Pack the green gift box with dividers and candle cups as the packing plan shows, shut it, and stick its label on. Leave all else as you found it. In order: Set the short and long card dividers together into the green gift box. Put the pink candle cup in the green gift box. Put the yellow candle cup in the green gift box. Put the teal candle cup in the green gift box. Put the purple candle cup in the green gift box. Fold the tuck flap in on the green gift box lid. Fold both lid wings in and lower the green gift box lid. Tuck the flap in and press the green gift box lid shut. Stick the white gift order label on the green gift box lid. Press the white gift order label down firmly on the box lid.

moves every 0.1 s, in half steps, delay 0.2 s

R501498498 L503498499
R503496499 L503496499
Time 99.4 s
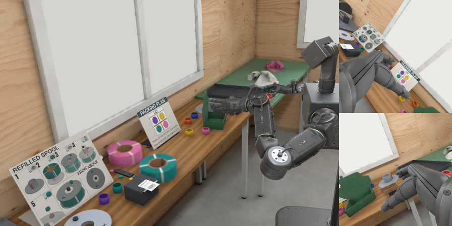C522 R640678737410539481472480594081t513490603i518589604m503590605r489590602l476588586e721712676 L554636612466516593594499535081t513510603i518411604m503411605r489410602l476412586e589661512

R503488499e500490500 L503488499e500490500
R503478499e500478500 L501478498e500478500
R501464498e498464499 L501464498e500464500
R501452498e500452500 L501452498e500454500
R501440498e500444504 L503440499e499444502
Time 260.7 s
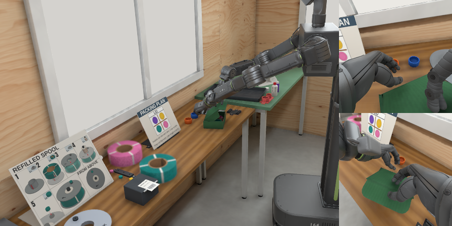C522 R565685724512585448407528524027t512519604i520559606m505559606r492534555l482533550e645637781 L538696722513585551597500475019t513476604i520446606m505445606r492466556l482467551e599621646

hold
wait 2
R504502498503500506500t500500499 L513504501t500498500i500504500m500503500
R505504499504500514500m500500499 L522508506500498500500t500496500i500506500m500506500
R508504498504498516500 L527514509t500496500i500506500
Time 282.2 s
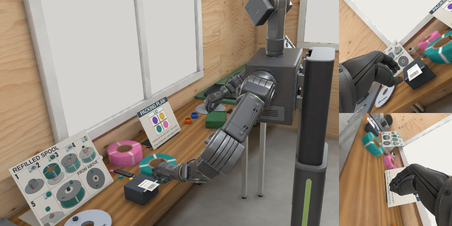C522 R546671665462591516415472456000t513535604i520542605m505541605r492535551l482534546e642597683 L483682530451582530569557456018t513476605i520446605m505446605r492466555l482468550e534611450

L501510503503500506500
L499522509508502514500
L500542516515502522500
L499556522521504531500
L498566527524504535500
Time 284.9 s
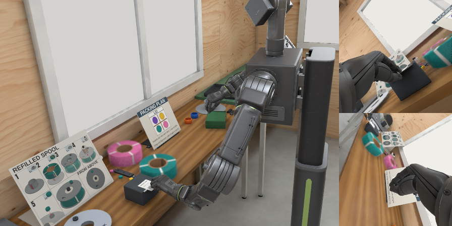C522 R546671665462591516415472456000t513535604i520542605m505541605r492535551l482534546e642597683 L477697540432558546547582468001t513468605i520456606m506454606r492466555l482468550e534638463

Li500503498r500500498l501499498
hold
Li499503498m500502499r500500498l500500498
hold
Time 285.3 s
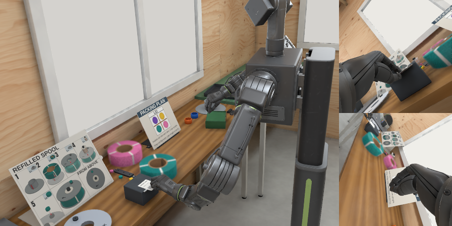C522 R546671666462591516415472456000t513535604i520542605m505541605r492535551l482534546e642597683 L477697540432557546547582468000t513467604i520456606m505455605r492466553l483467547e534638463

Li499503498r500500498l500500498
hold
L501500498
L500490500t501493497i499503498r500499499l500499499
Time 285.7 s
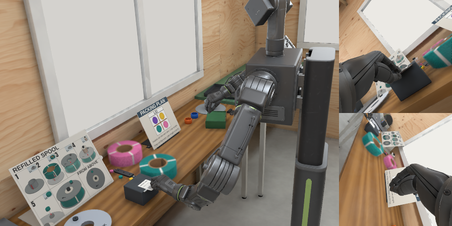C522 R546671666462591516415472456000t513535604i520542605m505541605r492535551l482534546e642597683 L477697540432557546547582468000t513467604i519456606m505455605r492466550l482467545e534638463

L497478501
L496466502
L494460503
L493454505
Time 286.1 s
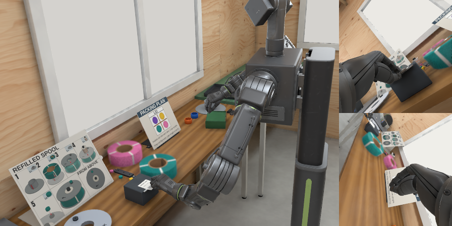C522 R546671666462591516415472456000t513535604i520542605m505541605r492535551l482534546e642597683 L477696540433558546548582468000t513466604i519457606m505455604r492465549l482466544e534637463

L490452506
L495444504
L500438500t501494499i500500499m500503499r499499499
L505436496
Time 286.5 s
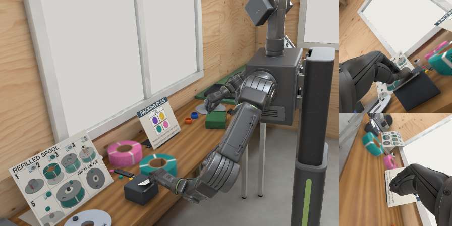C522 R546671665462591516415472456000t513535604i520542605m505541605r492535551l482534546e642597683 L475690541433558546548582467000t512466603i519458605m505455604r492465549l482466544e533633461

L507442495
L506460497
hold
hold
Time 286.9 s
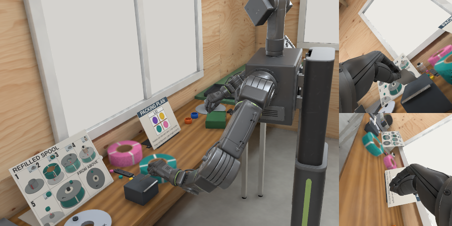C522 R546671665462591516415472456000t513535604i520542605m505541605r492535551l482534546e642597683 L475680541433558546548581467000t512466604i519458605m505455605r491464548l482466544e533627457

hold
Lm499504498
hold
R499500497 L502498501
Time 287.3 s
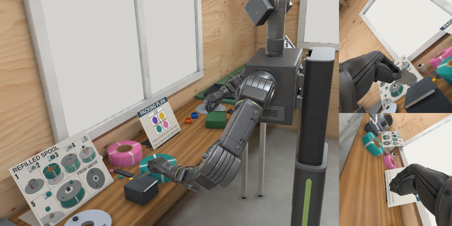C522 R546671666462591516415472456000t513535604i520542605m505541605r492535551l482534546e642597683 L476678541433558546548582467000t512466604i519458605m505455605r491464548l482466544e533626456

R484500491499496502500 L503500515502498501500
R466502483496490502500 L505500535503496499500
R444506470495482504500 L509504561504492500500e490546533
R423508461493476508500 L511504580505490499500
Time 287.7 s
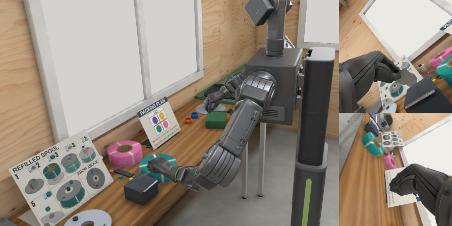C522 R545671665462591516415472456000t513535604i520542605m505541605r492535551l482534546e642597683 L476678541432558546548582468000t512466604i519458605m504455605r491464548l482466544e533626456

R415506456493474508500 L512506588505488499500
R415504456493474508500 L513504586505488499500
R422504460494476506500e382476520 L513504581505490499500
R421502461494476506500e365454514 L514504584505490499500
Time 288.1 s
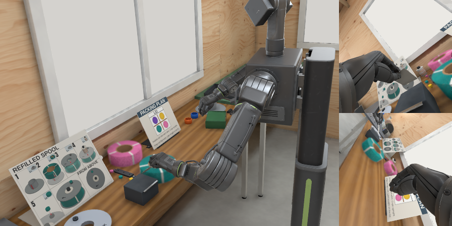C522 R534673660458590508421468448000t513535604i520542605m505541605r492535551l482534546e633604685 L477678552431557544549582472000t512466604i519458605m504455605r491464548l482466544e531634463

R410504460495472509500e346450503 L513504598506488497500
R396506456495468509500e331458488 L516506613506486497500
R385508448492464509500e333480473 L518506626508484498500e501558574
R382510441491464508500e343504460 L518508628508484498500e507574629
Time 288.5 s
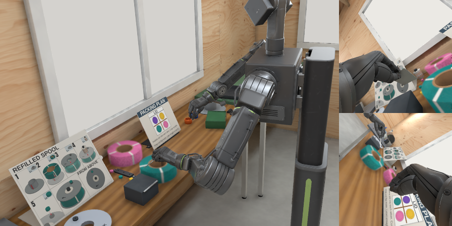C522 R521674652453589498430462439000t513535604i520542605m505541605r492535551l482534546e613600688 L479679566428556542552583478000t512466604i519458605m504455605r491464548l482466544e531645473

R384510438491464508500e360524451 L519506627508484498500e513566634
R392510440491466508500e380538447 L518506617508484498500e528560627
R412508449492472507500e406540451 L516502592505488499500t501495498i501500499e534546605
R437506461494480506500 L512502567504490498500
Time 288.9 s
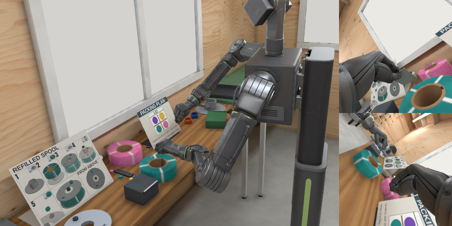C522 R502676644451586485445456429000t513535604i520542605m505541605r492535551l482534546e588598684 L481681586426555538555583486000t512466604i519458606m504455605r491464548l482466544e532657492

R464502475 L510502538
hold
hold
R499500497
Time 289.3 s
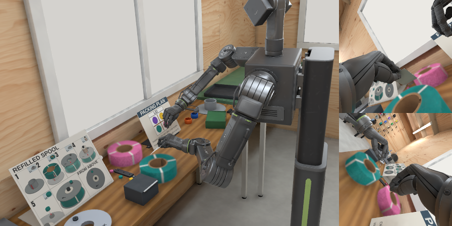C522 R490677638451583475456452424000t513535604i520542605m505541605r492535551l482534546e575603677 L483681598424555534556582492000t512466604i520458605m504456604r491464548l482466544e537663507

R501500498500500500500
hold
hold
L501498498
B499496501
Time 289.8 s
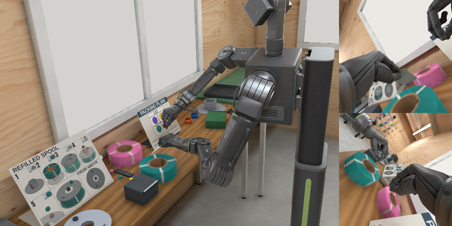C522 R489677637451583475457451424000t513535604i520542605m505541605r492535551l482534546e574604677 L484682599424556534557582492000t512466604i520458605m504456604r491464548l482466544e537663508

B498490502
B496484503
B494478504
B493472506
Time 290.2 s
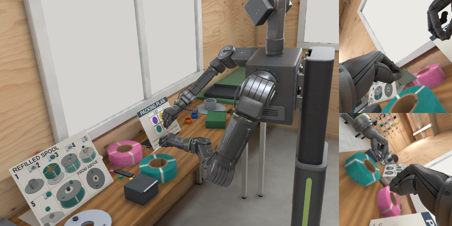C522 R490677638451583475457452424000t513535604i520542605m505541605r492535551l482534546e575603678 L485682600424556534557582492000t512466604i520458605m504456604r491464548l482466544e539663509

B492466507
B491461507
B490456508
B489452510
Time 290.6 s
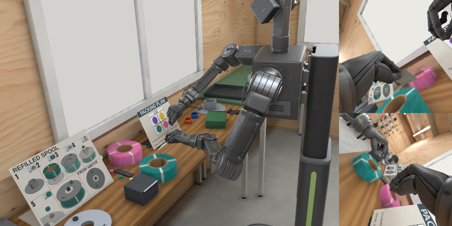C522 R497677647451583474459452423000t513535604i520542605m505541605r492535551l482534546e581603687 L492681609424556532557582493000t512466604i520458605m504456604r491464548l482466544e547663517

R502498501 L502498501 B487447511
B486443511
B486440512
B486437512
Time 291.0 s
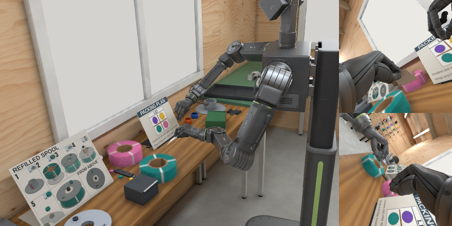C522 R507677661452583472461452422000t513535604i520542605m505541605r492535551l482534546e590603703 L504682623423556530557582495000t512466604i520458605m504456604r491464548l482466544e561663532

B485435513
B484433513
B484431513
B484430514
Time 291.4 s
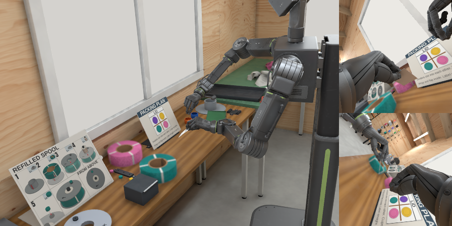C522 R520677680453583470464451420000t513535604i520542605m505541605r492535551l482534546e601603724 L519681642421556527557582497000t512466604i520458605m504456604r491464548l482466544e578663553

B484430514
B484431514
B484432513
B484433513
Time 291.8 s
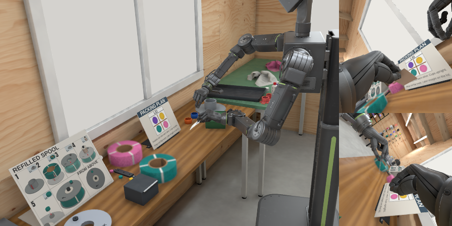C522 R534677702454583469467451419000t513535604i520542605m505541605r492535551l482534546e612603749 L534681663420556524557582499000t512466604i520458606m504456604r491464548l482466544e597663576

B485435513
B485437513
B486440512
B487444511
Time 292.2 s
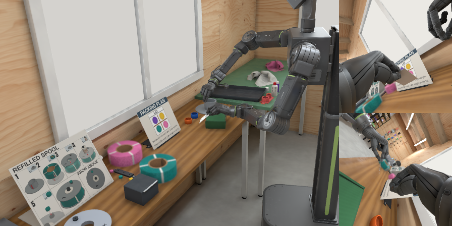C522 R546677722455583467471451418000t513535604i520542605m505541605r492535551l482534546e623603773 L548681684419556521557582501000t512466604i520458606m504456604r491464548l482466544e614663600

B488448510
B488452509
B489457508
B491462508
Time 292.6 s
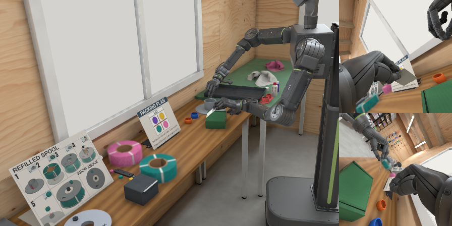C522 R556677740457583465473451417000t513535604i520542605m505541605r492535551l482534546e630603793 L558681701419556518557582503000t512466604i520458606m504456604r491464548l482466544e628663620

B492467507
B494472505
B495478504
B496485503
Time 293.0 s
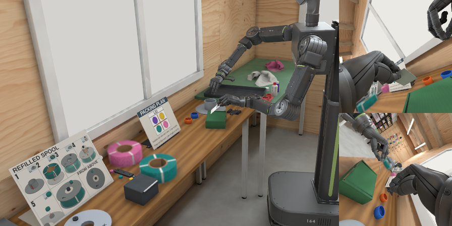C522 R562677751457583464475451416000t513535604i520542605m505541605r492535551l482534546e636603807 L565681713418556516557582505000t512466604i520457606m504456604r491464548l482466544e637663634

B497491502
hold
hold
hold
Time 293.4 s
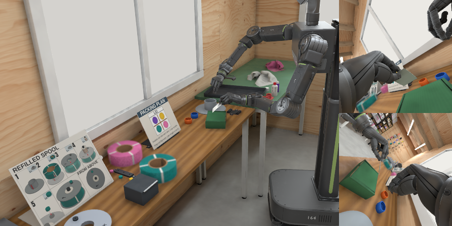C522 R564677756458583464476451416000t513535604i520542605m505541605r492535551l482534546e638603814 L568681718418556515557582505000t512466604i520457606m504456604r491464548l482466544e641663641

hold
hold
hold
hold
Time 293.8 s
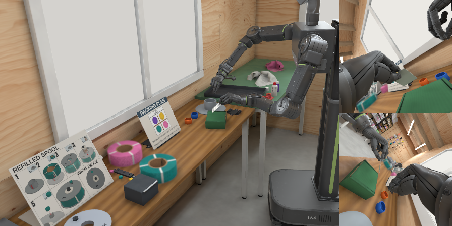C522 R564677756458583464476451416000t513535604i520542605m505541605r492535551l482534546e638603814 L567681717418556516557582505000t512466604i520457606m504456604r491464548l482466544e641663641

hold
R496504486503500499500 L497512510495504501500t502495499i499501499m500503498
R489512471506502497500 L492524521491506504500
R479524449512504495500 L490538525488508505500
R469534429517504494500 L490544522491506504500
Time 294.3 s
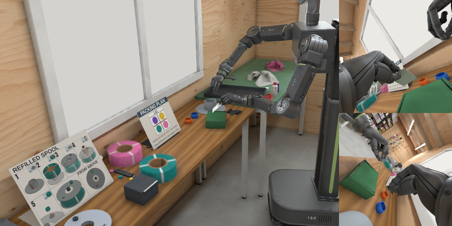C522 R564677755458583464476452416000t513535604i520542605m505541605r492535551l482534546e638604813 L567682718418556516557582504000t513466604i520457606m504456604r491464548l482466544e641663641

R466542416520506493500 L493544512494504503500
R465544408521506491500 L499542506
R469544413521506491500 L504536500
R476540422520506493500 L510532499
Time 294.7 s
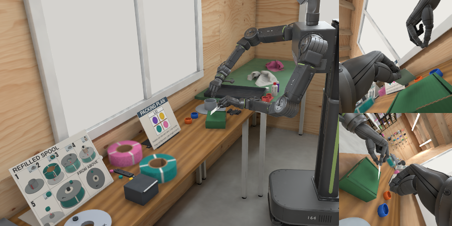C522 R559682746460587471473459413000t513535604i520542605m505541605r492535551l482534546e631605806 L565688721417554515555584498000t513466604i519458605m505456604r491464548l482466544e640664645

R483538433520506493500 L513528498
R489534443517506494500 L513526498
R492530449517506494500 L513526498
R494526458515504495500 L511524497
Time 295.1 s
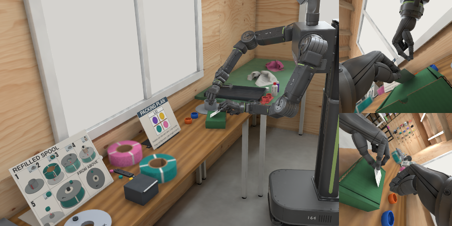C522 R555689734464592483468470410000t513535604i520542605m505541605r492535551l482534546e624608794 L566694722417554515554584497000t513466604i519458605m505456604r491464548l482466544e641664647

hold
R499508486505502499500 L505508499
hold
hold
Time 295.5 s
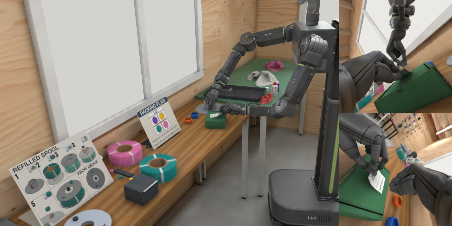C522 R553694728467594491465479409000t513535604i520542605m505541605r492535551l482534546e620608785 L568698721417554515554584497000t513466604i519458605m505456604r491464548l482466544e642665648

hold
R503498499
R504500498
R502510492
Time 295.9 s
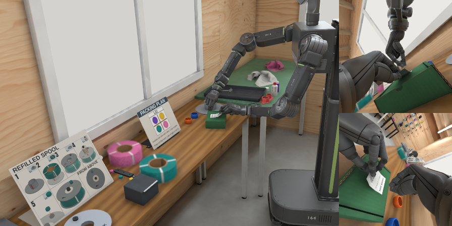C522 R553694727467594492464480409000t513535604i520542605m505541605r492535551l482534546e620608784 L568698721417554515554584497000t513466604i519458605m505456604r491464548l482466544e642665648

R502522489
R503528488
R502528489
R501524494
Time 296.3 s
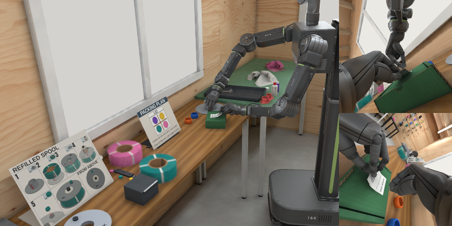C522 R553696726467594492464480409000t513535604i520542605m505541605r492535551l482534546e620610783 L568698721417554515555584497000t513466604i519458605m505456604r491464548l482466544e642665648

R502520497 Lt501495498i500500499
hold
R503506499
Rt501507498i499496499m500497498
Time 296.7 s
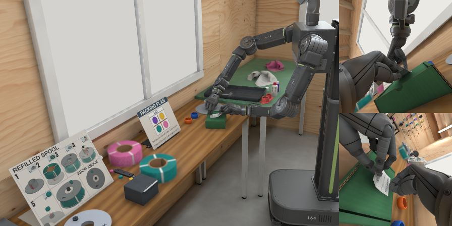C522 R553700725467594492464480409000t513535604i520542605m505541605r492535551l482534546e620613780 L568698721417554515555584497000t513466604i519458606m505456604r491464548l482466544e642665648

Rt502513495i498493498m499494497
Rt502517492i498491496m499492495r500500498l500500498
hold
Rt502515493m499493496r500500498l500501498
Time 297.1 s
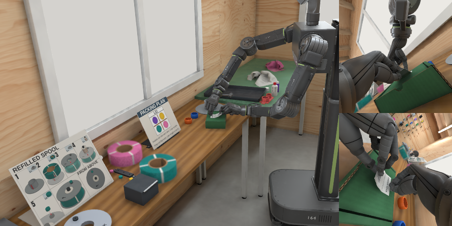C522 R553701725466594492464480409000t512536604i520541605m505541605r492535551l482534546e620614780 L568698721417554515554584497000t513467604i519458605m505456604r491464548l482466544e642665648

Rr500501498 Lt500496499
Ri496493497l500501499 Lt500499500m500501500
Rt501511495i497495498m499495497r500501498l500501498 Lt500501500i500499500m500499500
Rt500502500i498499500m500499500 Lt500501500i500498501m500498500
